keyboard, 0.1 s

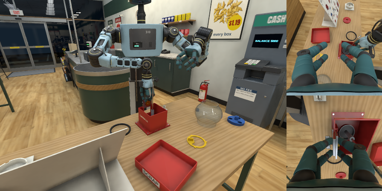R 19 357 808, 0 100 -1, 54 -1 -84, 5, tips 19 -9 131, 19 13 131, -19 12 131, -19 -9 130. L 207 134 719, -57 69 -46, -63 -1 78, 33, tips 19 25 131, 19 -25 131, -19 -25 131, -19 25 131. Base. Camera 519, 0 38 92, 100 1 0

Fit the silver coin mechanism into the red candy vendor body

R> d1 f10 x5 L> x1
